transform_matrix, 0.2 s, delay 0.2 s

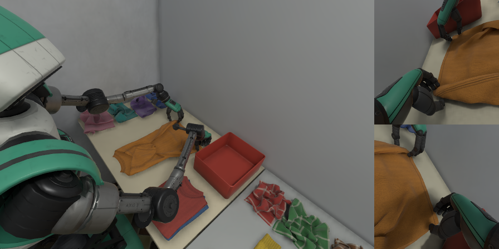R 642 -83 18, 5 -10 -99, 90 43 0, 31, tips 15 24 125, 21 70 125, 4 69 126, -12 70 122, -27 72 110. L 673 169 19, 2 -3 -100, -57 82 -3, 34, tips 15 -22 124, 21 -71 125, 4 -71 126, -13 -72 122, -28 -73 109. Base. Camera 110 -499 707, 55 54 -63, 74 -67 8
right matrix: -0.424 0.904 0.047 0.642 0.899 0.427 -0.098 -0.083 -0.108 0.000 -0.994 0.018; gripper: 0.031; thumb: 0.015 0.024 0.125; index: 0.021 0.070 0.125; middle: 0.004 0.069 0.126; ring: -0.012 0.070 0.122; little: -0.027 0.072 0.110
left matrix: -0.823 -0.567 0.017 0.673 -0.568 0.823 -0.028 0.169 0.002 -0.033 -0.999 0.019; gripper: 0.034; thumb: 0.015 -0.022 0.124; index: 0.021 -0.071 0.125; middle: 0.004 -0.071 0.126; ring: -0.013 -0.072 0.122; little: -0.028 -0.073 0.109
base: 0.000 0.000 0.000

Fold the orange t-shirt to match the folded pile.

right matrix: -0.424 0.904 0.046 0.642 0.899 0.427 -0.098 -0.084 -0.109 0.000 -0.994 0.013; index: 0.021 0.069 0.125; middle: 0.004 0.069 0.125; little: -0.027 0.071 0.110
left matrix: -0.823 -0.568 0.018 0.673 -0.568 0.823 -0.028 0.169 0.001 -0.033 -0.999 0.015
